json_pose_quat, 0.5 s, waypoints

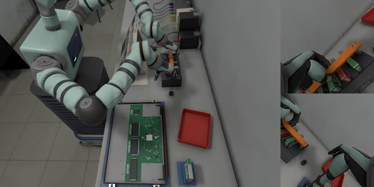R 578 -164 157, 0 0 -100, 100 1 0, 61, tips 12 -11 103, 13 89 104, 5 36 63. L 617 34 98, 0 0 -100, -100 -2 0, 18, tips 13 -23 104, 20 -54 105, 5 -54 105. Base. Camera 532 -664 743, -10 58 -81, 99 4 -9
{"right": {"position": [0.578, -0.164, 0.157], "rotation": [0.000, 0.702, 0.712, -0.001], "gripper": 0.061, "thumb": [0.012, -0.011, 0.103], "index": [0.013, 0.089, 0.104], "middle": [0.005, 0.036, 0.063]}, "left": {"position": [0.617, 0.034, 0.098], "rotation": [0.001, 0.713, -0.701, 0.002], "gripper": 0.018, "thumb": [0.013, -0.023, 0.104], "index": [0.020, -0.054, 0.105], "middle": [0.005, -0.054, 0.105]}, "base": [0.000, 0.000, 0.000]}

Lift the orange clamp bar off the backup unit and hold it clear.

{"right": {"position": [0.578, -0.165, 0.156], "rotation": [0.002, 0.698, 0.717, 0.000], "gripper": 0.062, "thumb": [0.012, -0.011, 0.104], "index": [0.013, 0.090, 0.103], "middle": [0.006, 0.037, 0.063]}, "left": {"position": [0.617, 0.033, 0.109], "gripper": 0.003, "thumb": [0.014, -0.035, 0.101], "index": [0.019, -0.049, 0.103], "middle": [0.005, -0.047, 0.103]}}
